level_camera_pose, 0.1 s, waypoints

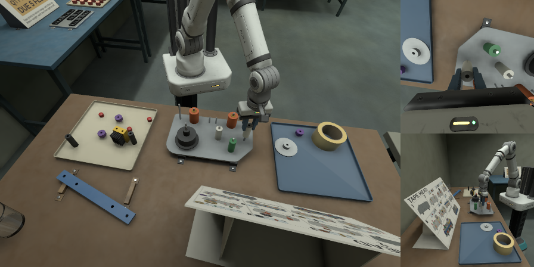R 197 598 491, 0 100 -1, -99 0 -13, 26. Base. Camera 721, 1 79 61, 100 -2 0
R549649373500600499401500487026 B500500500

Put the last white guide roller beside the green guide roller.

R549654373500600500401500486000 B499500500
